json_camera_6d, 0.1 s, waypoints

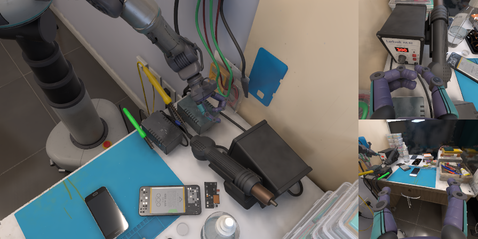R -500 -46 555, 79 60 -7, -56 69 -45, 83, tips 0 -50 96, 8 49 97, -8 49 97. L 91 -2 636, 51 85 17, -81 53 -26, 0, tips 0 0 96, 8 -7 71, -8 -7 71. Camera 675, 1 -51 -86
{"right": {"position": [-0.500, -0.046, 0.555], "rotation": [0.228, -0.399, -0.888, -0.563, 0.690, -0.455], "gripper": 0.083, "thumb": [0.000, -0.050, 0.096], "index": [0.008, 0.049, 0.097], "middle": [-0.008, 0.049, 0.097]}, "left": {"position": [0.091, -0.002, 0.636], "rotation": [0.307, 0.006, -0.952, -0.806, 0.534, -0.256], "gripper": 0.000, "thumb": [0.000, 0.000, 0.096], "index": [0.008, -0.007, 0.071], "middle": [-0.008, -0.007, 0.071]}}

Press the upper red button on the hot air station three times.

{"right": {"position": [-0.500, -0.046, 0.555], "rotation": [0.228, -0.399, -0.888, -0.563, 0.690, -0.454], "gripper": 0.083, "thumb": [0.000, -0.050, 0.096], "index": [0.008, 0.049, 0.097], "middle": [-0.008, 0.049, 0.097]}, "left": {"position": [0.102, 0.006, 0.645], "rotation": [0.332, -0.007, -0.943, -0.775, 0.568, -0.277], "gripper": 0.000, "thumb": [0.000, -0.001, 0.096], "index": [0.008, -0.007, 0.071], "middle": [-0.008, -0.007, 0.071]}}
